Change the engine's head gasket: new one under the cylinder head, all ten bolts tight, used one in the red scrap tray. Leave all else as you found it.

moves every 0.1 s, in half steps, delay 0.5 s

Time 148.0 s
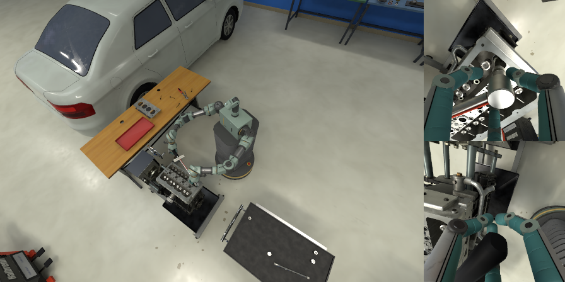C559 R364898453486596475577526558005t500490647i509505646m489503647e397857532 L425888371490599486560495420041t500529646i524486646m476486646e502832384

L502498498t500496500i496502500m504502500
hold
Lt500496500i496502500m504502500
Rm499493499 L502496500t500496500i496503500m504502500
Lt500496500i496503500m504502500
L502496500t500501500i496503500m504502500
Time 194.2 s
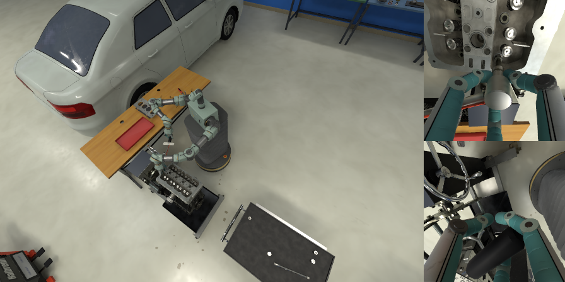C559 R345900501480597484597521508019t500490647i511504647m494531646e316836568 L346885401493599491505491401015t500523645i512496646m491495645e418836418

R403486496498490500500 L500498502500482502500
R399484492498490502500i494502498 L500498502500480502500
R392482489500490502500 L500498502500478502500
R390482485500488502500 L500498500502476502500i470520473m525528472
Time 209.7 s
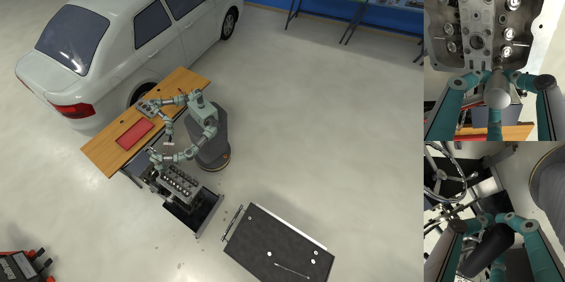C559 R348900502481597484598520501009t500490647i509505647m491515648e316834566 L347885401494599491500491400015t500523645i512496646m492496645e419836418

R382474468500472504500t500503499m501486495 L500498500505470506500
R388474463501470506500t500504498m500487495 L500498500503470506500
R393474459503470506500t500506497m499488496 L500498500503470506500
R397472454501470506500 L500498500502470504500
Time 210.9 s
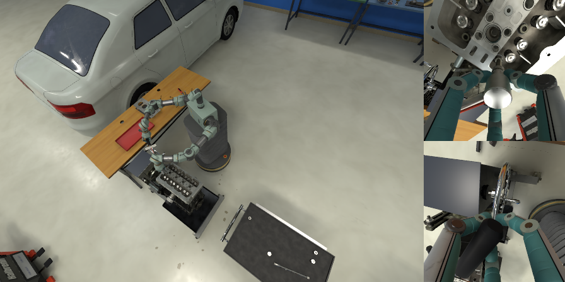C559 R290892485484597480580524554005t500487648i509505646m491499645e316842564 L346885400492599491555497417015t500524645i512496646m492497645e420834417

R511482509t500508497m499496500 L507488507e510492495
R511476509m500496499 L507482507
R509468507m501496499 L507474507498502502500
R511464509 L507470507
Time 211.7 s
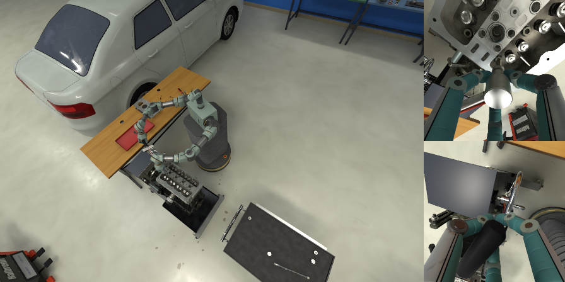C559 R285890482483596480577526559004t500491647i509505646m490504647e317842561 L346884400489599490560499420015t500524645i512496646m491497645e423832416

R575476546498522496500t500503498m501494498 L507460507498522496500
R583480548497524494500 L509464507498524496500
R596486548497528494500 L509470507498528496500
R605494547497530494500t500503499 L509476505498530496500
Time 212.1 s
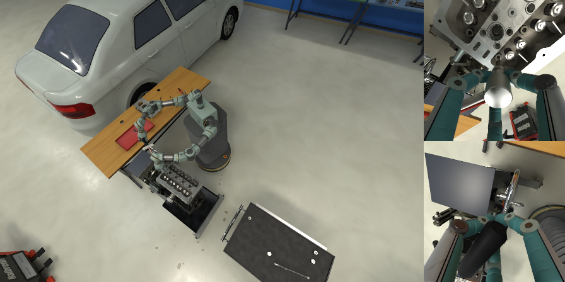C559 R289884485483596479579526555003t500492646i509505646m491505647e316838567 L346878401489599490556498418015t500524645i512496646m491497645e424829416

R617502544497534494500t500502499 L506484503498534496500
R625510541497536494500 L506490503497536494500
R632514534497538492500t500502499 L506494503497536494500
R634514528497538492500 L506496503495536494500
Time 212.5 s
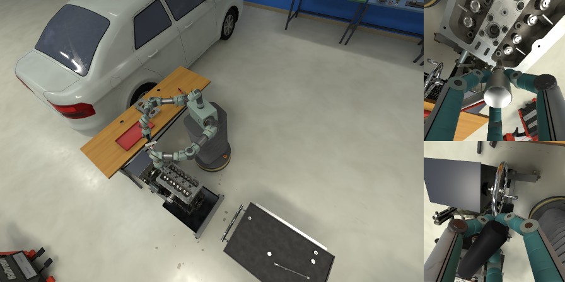C559 R301881493482596480586526544003t500492646i509505646m491505647e316833576 L347873402489599490545496411015t500524645i512496646m491497645e423826416

R637514520497538492500m500496498 L506494501496536496500
R638512514497536492500 L506496501496538496500
R639512506495536492500t500502499m500496499 L506494501498538496500
R639510500495536494500m499497500 L506496501497538494500
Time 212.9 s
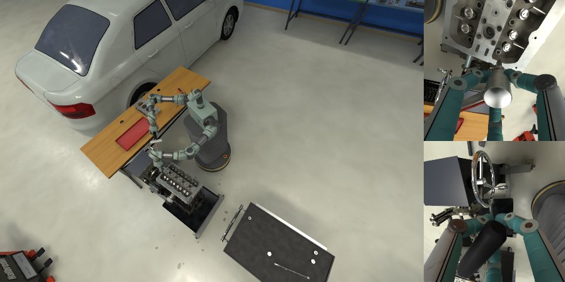C559 R318882500481596481593524528003t500491646i509505646m491504646e316830580 L348871403490599491529494405015t500524645i512496646m491497645e423826417

R638510492495538494500 L506494501497536494500t499465478i473523474m528524470
R633508486497536494500t500502500 L506494503495536494500
R609504487497530494500m500497500 L506494503496530496500
R581502487497522494500 L506494503498522498500
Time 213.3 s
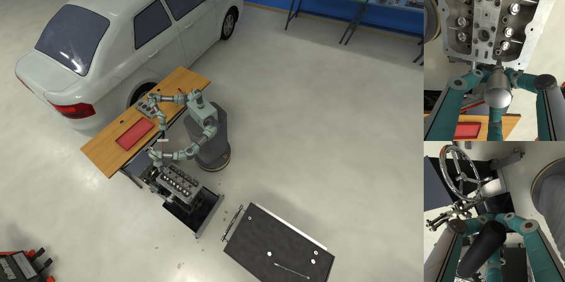C559 R343885504480597483598521504003t500490646i509505646m492504645e318820571 L348871403491599490505491401015t500524645i512496646m491497645e423828417

R553500492498516496500 L504494502500514498500
R538498496498512496500t500502499 L502494504500510498500
R522496500 L500494504
R512496501m501497499
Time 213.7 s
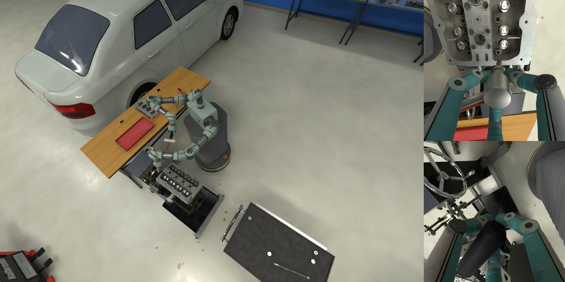C559 R363887502479597485597518485004t500490646i509505646m491504646e323812554 L348871403492599491486490402015t500524645i512496646m491497645e422829417

hold
hold
Rm502497499
Rt500502498 B499500500
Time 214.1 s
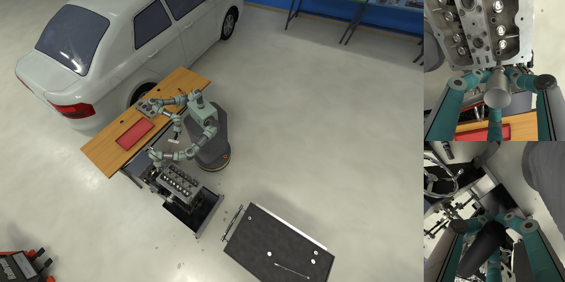C559 R375888500480597486595516474005t500490647i509505646m490505647e330807541 L349871403492599491475489404015t500524645i512496646m491497645e422829417

B491497500
B477492501
Rm502497498 Lt499465478i472523473m528524471 B462487501
B455484501
B458485501
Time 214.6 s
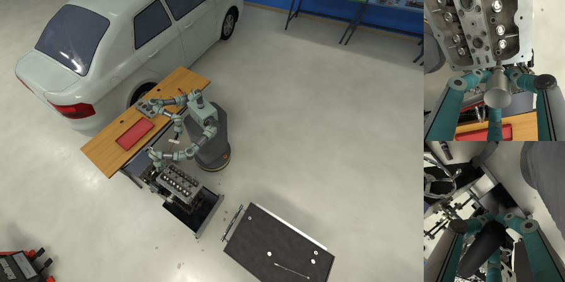C559 R376888500480597486595515473005t500490647i509505646m490505647e331807540 L349871403492599491473489404015t500524645i512496646m491497645e422829417

B470489501
hold
R488502485t500502500
hold
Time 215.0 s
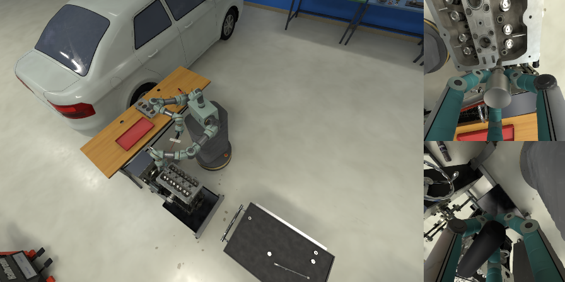C559 R380889505481597487595515473005t500490646i509505646m491505647e336807546 L353872408493599491474490404015t500524645i512496646m491497645e427829423

hold
hold
R514488515498500502500m501498500
R507492511
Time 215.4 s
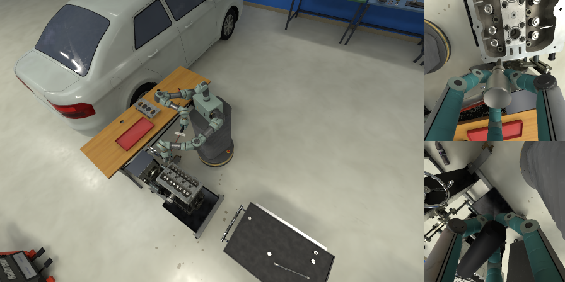C559 R389888519480597485595516473004t500490646i509505646m491505646e342808558 L362869422492599490474488404015t500524645i512496646m491497645e433830436

hold
Rm502497499
hold
hold
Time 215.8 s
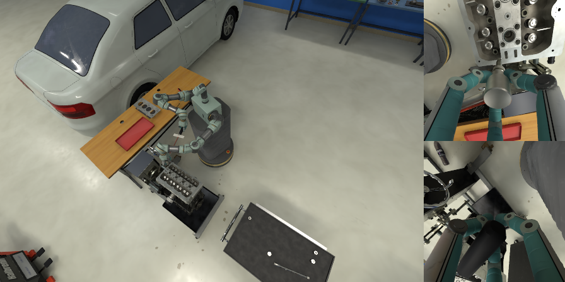C559 R388888517480597486595515473004t500490647i509505646m491505646e342807557 L360871419492599491474489404015t500524645i512496646m491497645e434829434

Rm502496498
R505502506 L507498505
R505520506497500494500t500502498 L505516508497500494500t499465478m527524472
R504542504497500492500 L505536506497500490500
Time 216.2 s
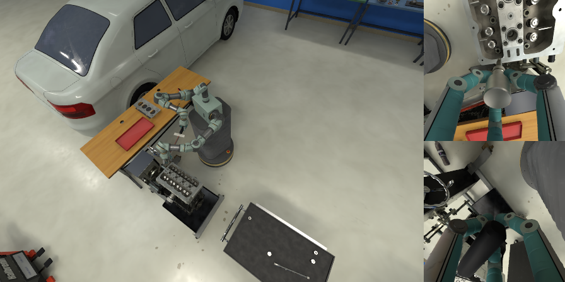C559 R388888517480597486595516473005t500490647i509505646m491506647e342807557 L360871420492599491474489404015t500524645i512496646m491497645e433830435

R502556500497500492500 L500552502
R498558496t500503499 L498554498
R498544496 L498544498
R500526498 L502526500
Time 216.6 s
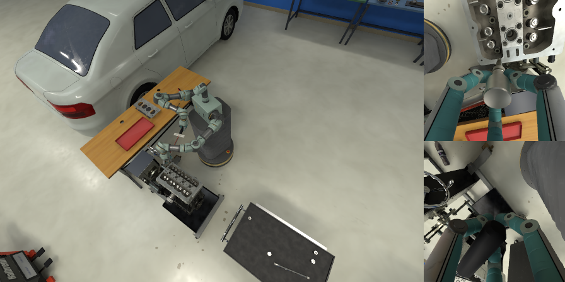C559 R388889517480597486595516473004t500490647i509505646m491505647e342808557 L361871420492599491474489404015t500524645i512496646m491497645e434830434

R502508500
R502500502
hold
L500494504
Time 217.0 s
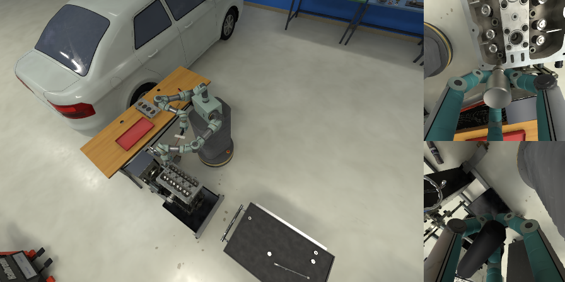C559 R388897517484598485596511473004t500490646i509505646m492505646e339817556 L361880420497599489473489404015t500524645i512496646m491497645e432834435

hold
Rm500497500
R502496502
R500498500500500500500 L500500502
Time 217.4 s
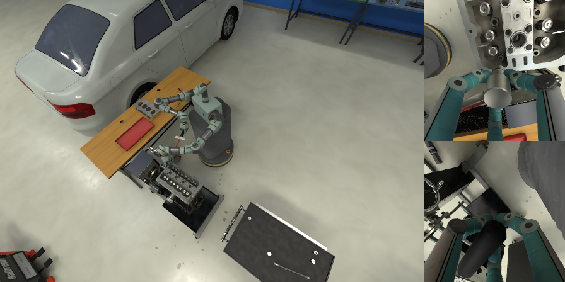C559 R388901516484598485596512473004t500490646i509505646m492505646e339820555 L361884419497599489474489404015t500524645i512496646m491497645e432837434

R498502500 L498504500502500500500
R496504498 L498508500
R498506500 L500506500i471523472m527524473
R500504500t500503499 L502506502
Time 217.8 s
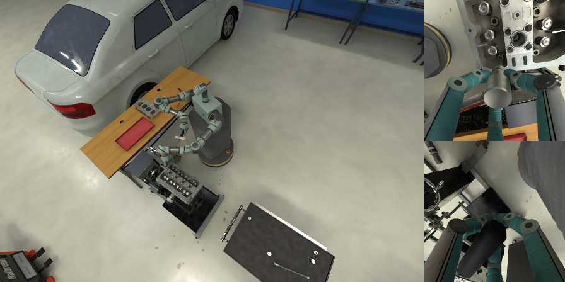C559 R388902516484598485596512473004t500490646i509505646m491505647e339820555 L360884419497599489474489404015t500524645i512496646m491497645e432837435

R502504502 L502504502
R502504500 L502504502
R500506500 L502504502
R500508500 L502506502
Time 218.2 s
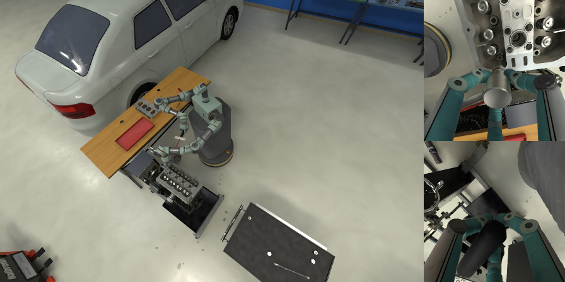C559 R387903516484598485596511473004t500490646i509505646m491505647e338822555 L360886419497599490474490404015t500524645i512496646m491497645e431838435

R500508500 L500506504
Rm500496498
Rt500502499
hold
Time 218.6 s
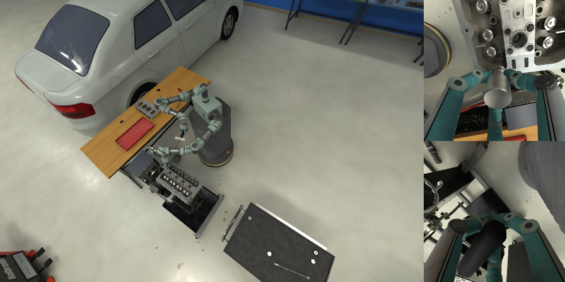C559 R387904516484598485596512473004t500490647i509505646m491505647e338823554 L360887419497599490474490404015t500524645i512496646m491497645e431839435

hold
R481494508502496502500m499497500e483512528 L500496504500494500500
R461492512502490504500e477512547 L500496504500490502500
R445492516503486506500e468512564 L498496504502486502500
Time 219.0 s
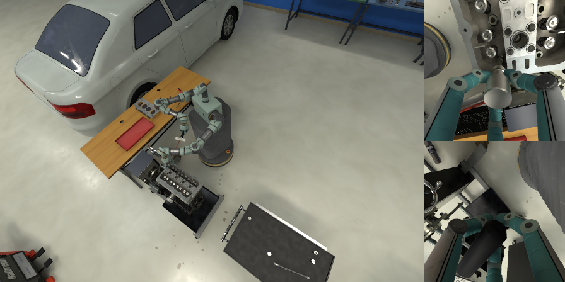C559 R387906515484598485596512473004t500490647i509505646m492505646e338825554 L359889419497599490474490404015t500524645i512496646m491497645e431840435

R441492514503486508500m499495500e474508559 L498496502502486502500
R443494514503488508500t500499500m500491499 L498496502502486504500
R445494512501490508500t500498501m500484498 L500496502500486504500
R447494510501492506500m501478497 L500496502500488504500
R447494510500494504500m503473496 L500496502500490502500
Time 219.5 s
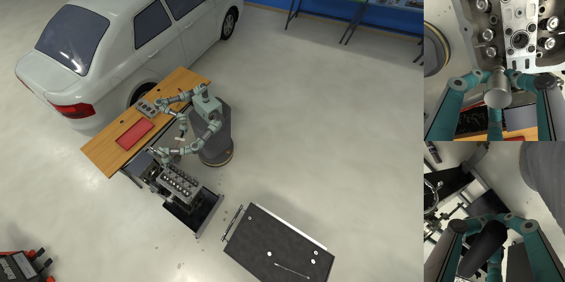C559 R384906516484598486596512476004t500491646i509505646m492507646e336826557 L359889419496599490476490403015t500524645i512496646m491497645e431840436

R447494510500496500500i500499500m505469494 L500496502500490500500
R445496508498498500500m507464493 L502498502500490500500
R443496508498500500500m509460491 L502498502500488500500
R439494508498500500500m511456489 L502498502502488500500
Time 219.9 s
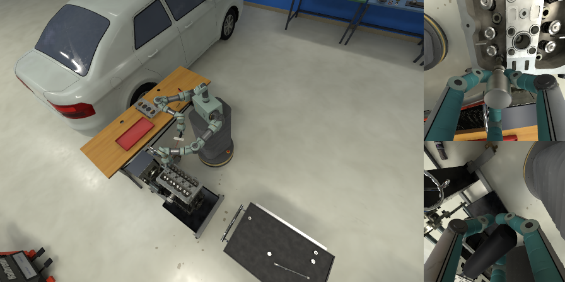C559 R377905518481597486597517486014t500491646i509506646m489523649e333827564 L359889419495599491484490402015t500524645i512496646m492497645e431840436

R437494509498500500500m511451488 L502496502502488500500
R437494509498500498500i499500500m512445486 L502498502502490500500i469521472m525526472
R433494509498500500500m514442484 L502498502500490500500
R432492507498500498500m515439481 L502498500500488500500
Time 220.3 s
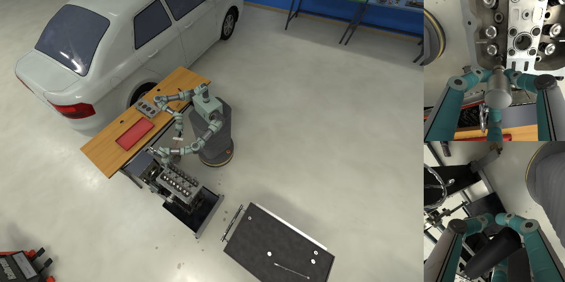C559 R373904518480597486598519493019t500490647i509505647m487529649e331828569 L359889419494599491489490401015t500524645i513497646m492496645e430840436

R430492507498500498500m516437479 L502498500500488500500
R432492507498500498500m517435477 L500498500500488500500
R432494507498500498500m516436477 L502498502500488500500
R432492507498500498500m515437477 L502498502500488500500i469520472
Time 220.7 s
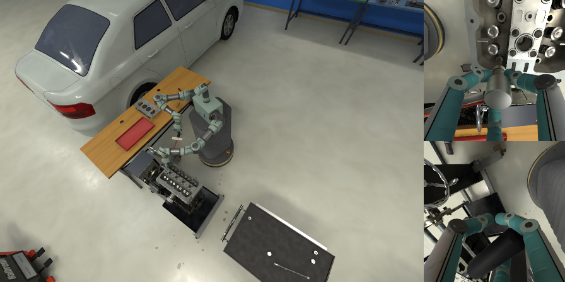C559 R368904518480597485598520498022t500490647i509505647m489534648e330828574 L359889419493599492494491401015t500524645i513497646m492496645e430840436

R432492507498500498500i497502499m515437476 L502498502502488500500
R430492505498498500500 L500498502502490500500
R428492505498498500500i496503499m514438476 L500498502502488500500
R424490504498496500500m514438476 L500498502500488500500i469519472m525527471
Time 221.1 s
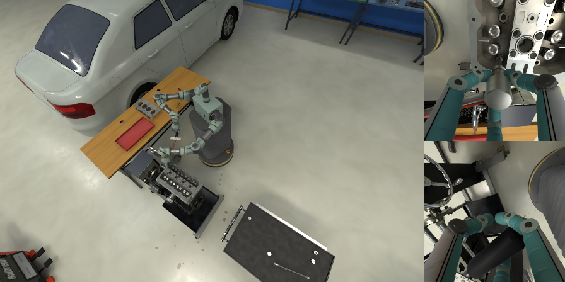C559 R363903519480597485598521503020t500490647i510504647m492532647e329830580 L358889419493599492499491400015t500524645i513497646m492496645e430840436

R418488503498496500500i495504499 L500498502500486500500
R414488501498494500500m514439476 L500498502500484500500
R407486498498492500500i494504499 L500498502502482502500
R405486496498492500500 L500498502502482502500
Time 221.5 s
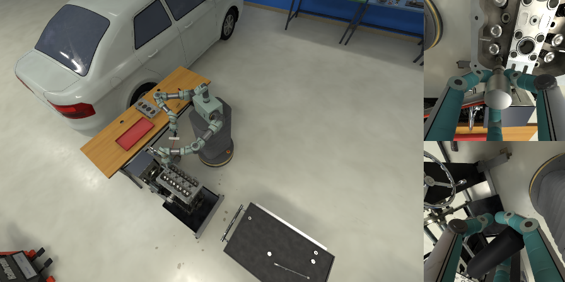C559 R356903518480597485597522509019t500490647i511503647m494531646e328831585 L358889419493599492505492400015t500524645i513497646m492496645e430839436

R399484492498490500500i493504499m513439476 L500498502502480502500
R394482489500488502500 L500498502502478502500
R388480486500486502500i492504498 L500498502502476502500
R385478480500486502500i491503498 L500498502502476502500
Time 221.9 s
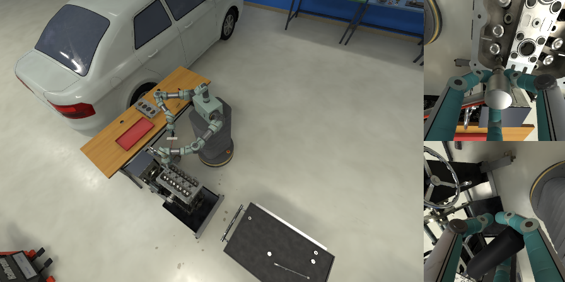C559 R350902518480597484596522515019t500490647i511504647m495530646e327832588 L358889418493599491511492401015t500524645i512497646m492496645e430839436

R383476476500484502500i490503497 L500496502502474502500
R380476470500484504500m511441477 L500496502504474504500
R378474465500482504500i489504497 L500496502504472504500
R377474459500480504500i488504496 L500496502504470504500
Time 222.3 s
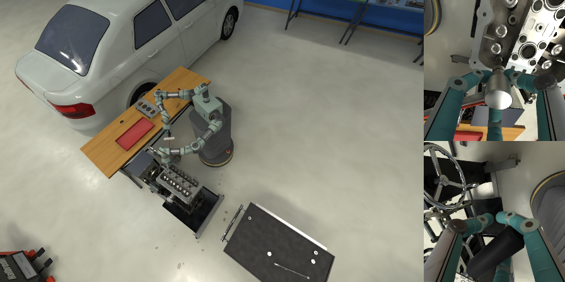C559 R337901516481597483594523527019t500490647i512505648m496529645e327835593 L358888418492599492524494403015t500524645i512497646m492496645e431839436

R378470450502478504500i487505496m509442478 L500496500502468504500
R380470446502476504500m509444479 L500496502502468504500
R392470445502478504500i487503495m508449479 L500496502502472504500
R408472449500482502500m508457480 L500496502504474502500
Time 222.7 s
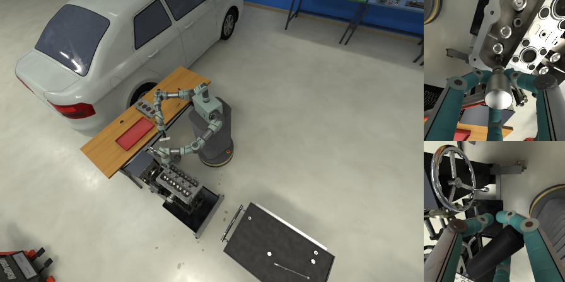C559 R322899512482597482589524540018t500490647i512504648m498527644e327837592 L358888418492599492537496407015t500524645i512496646m491496645e431838435

R429474457500488502500i497498499m509467481 L500496502504480502500
R449476469500492502500t500504499i504498502m508471483 L500496504502486502500
R466480481t500505498i505498502m507473484 L500496504
Rt500506497i504498501m506474485
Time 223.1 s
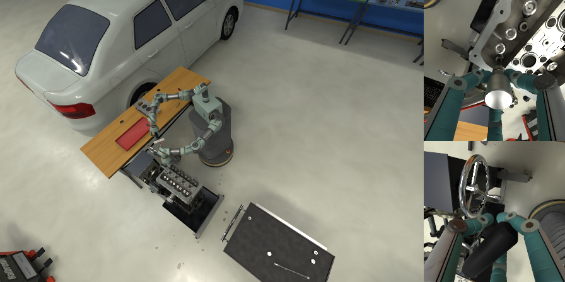C559 R307896505482596480581526553007t500490647i510508647m498512644e327839586 L358888418491599492551498414015t500524645i512496646m491497645e432838435

R487484495t500507497i503497501m505474486
Rt500508496i502497500m503475487
Rt500509496m502476488
R494484499498506498500t500509496m501477489
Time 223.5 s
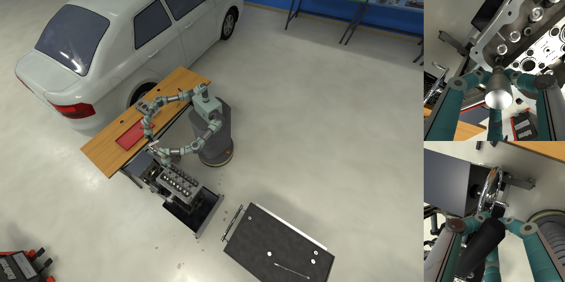C559 R295894497483596480573526563004t500485649i505508646m496496643e329840575 L357888417491599492562500422015t500524645i511496645m490497646e432837434

R507486509498512496500t500509496m501478490 L503496506498504502500
R520486520498516496500t500510496m500479491 L505492508496510504500
R520480522m499480492 L507486509
R512472515498510498500t500510495m498481493 L505480510498506502500
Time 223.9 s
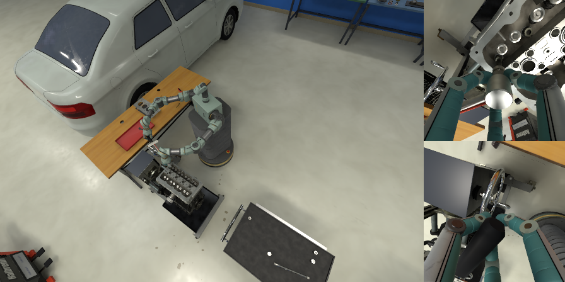C559 R294894496483596480573526564004t500486648i508505647m495497643e329840575 L357888417490599492563500422015t500524645i511496645m490497646e432837434

R505466508t500511495m497482494 L505472508
R505464508498506498500m496483495 L507472507500502500500
R518470516498510496500t500513494m496487496 L507474507500506500500i472520474m528525470
R535482525498514496500m495488497 L507480505498510498500
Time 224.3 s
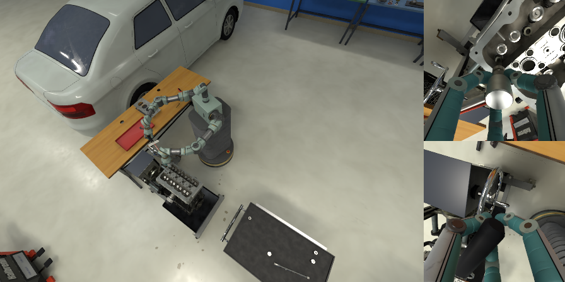C559 R296894498482596480575526560003t500487648i508505647m495497643e328840577 L358888418489599491560499420015t500524645i511496645m490498646e434837434

R550494535498518496500t500514493m494490498 L504486504498514498500
R560502538498520496500t500514493m494491499 L504490504498518498500
R571506541498524496500t500515493m493492500 L504492504498522498500
R581510542498526496500m492490500 L506494503498524496500
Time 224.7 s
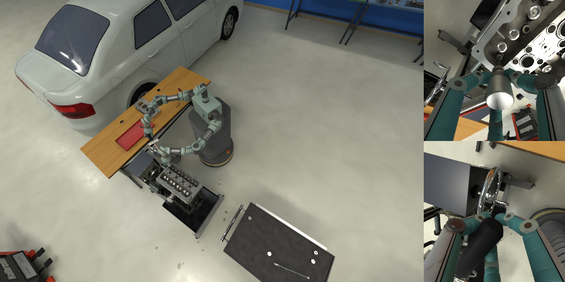C559 R297890500482596480577526558004t500486648i508505647m494496643e328837580 L358885419488599491558499419015t500524645i510495645m489498646e435835433

R591510545498530496500m491491501 L506494503498526496500
R603512546495532494500m493491500 L506496503498528496500
R615514544495534492500t500512494m494491500e502480520 L506494503496532496500i473521475m529525470
R625514541495536492500m495491499 L506494503496534496500
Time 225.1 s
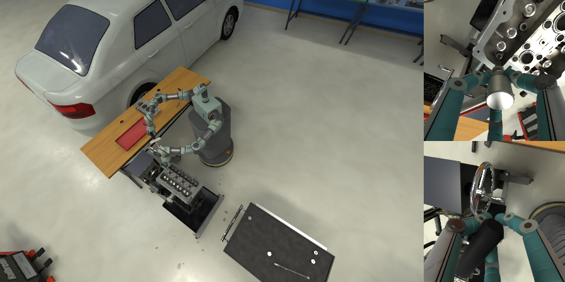C559 R305890505482596480582526551003t500488647i508505647m493498643e327836586 L358884419489599491551498414015t500524645i510495645m489498646e435835433

R632514534497538492500t500510495m496491499 L506494503496536496500
R634514530497540492500m498491498 L506496503498536496500
R637514522497540494500t500509496 L506496503498536496500
R636512516495540494500t500508496m499492498 L506494503498536496500
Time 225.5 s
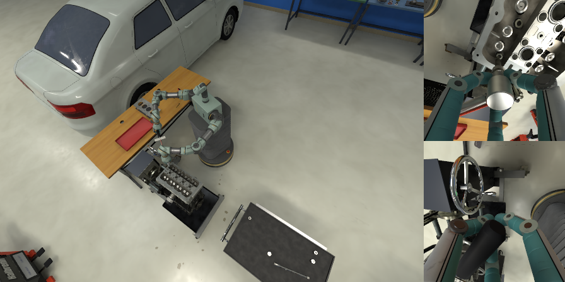C559 R320893513481596481590525536004t500492646i508505647m488500646e327834594 L359884419490599491537496407015t500524645i510495645m489498646e435836433

R639510506495540494500m499492498 L506494501496536496500
R639510500495540492500t500507496m500493498 L506494501495536494500
R640508491497538492500t500507497 L506494501495536494500i473522475m530524469
R633508488497538492500t500506497m501494498 L506494501498534496500
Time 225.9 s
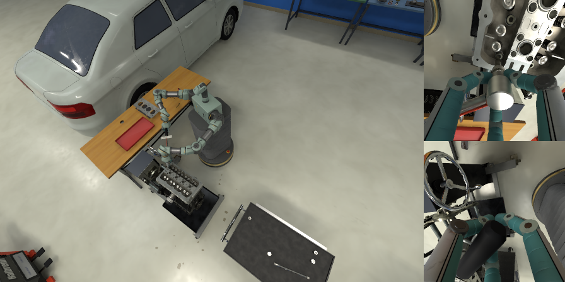C559 R345897519480597483597522513004t500493645i508505647m488501647e328829592 L359884419490599492513493401015t500524645i510495645m490497646e434837433

R609504487497532494500t500505497 L506494501498528496500
R581502487498524496500m501495499 L504494502498520498500
R553500492498516496500t500504498m502495499 L504494502498514498500
R538500496498512496500m502496498 L502492504498510500500
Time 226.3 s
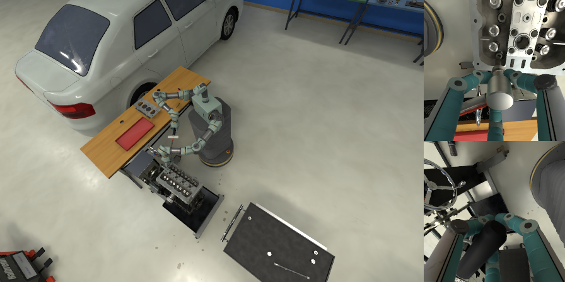C559 R365899520479597484598520493003t500493645i508505647m488502647e330824580 L359884419491599491493491401015t500524645i510495645m490497646e434838433

R522498500t500503499m503496498
Rm503497498
Rt500503499m503497498
R502496504t500502499m504497498
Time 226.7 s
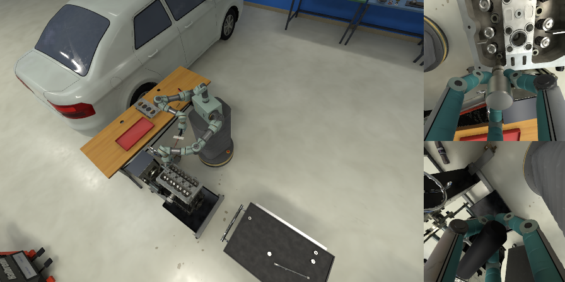C559 R383901517479597487596517477003t500493645i508505647m489502647e338817558 L360884419492599492477490403015t500524645i511495645m490497646e434839433

hold
Rm503497498 L504494502
R502502502498500502500t500501499m503497498 L504500500500500502500e500502502
R502510500499500506500m503498498e501516488 L506504497498500504500e506506495
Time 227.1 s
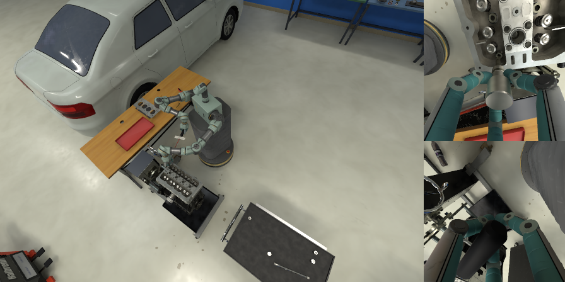C559 R387901516480597487595516473003t500492646i508505647m490504647e341816552 L360884419492599491473490404015t500524645i511495646m490497646e434839433

R502514498m503498499 L506506497e504508498
R502510500t500501500 L504504498e498506500
R502508502m502498499 L502504500500500502500
R500504502m502498499 L500504502t499465478i474523475
R498504502 L500502502
R500506502 L500506502
